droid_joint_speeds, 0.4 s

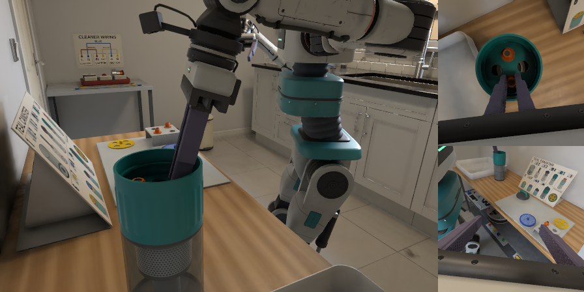R joints -14 58 44 124 -53 91 -43, 314 -262 335, 19 85 -48, 97 -24 -4, 128. L joints 82 100 -74 77 -89 82 -7, 351 703 234, 27 8 -96, 27 -96 0, 18. Torso joints 387. Camera 261 1101 429, 8 -94 -34, -100 -9 1

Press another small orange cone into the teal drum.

[0.00, -0.01, 0.01, 0.00, 0.00, 0.01, -0.01, 0.00, 0.00, -0.01, 0.04, -0.01, -0.02, 0.05, 0.01, 0.74, 0.001]
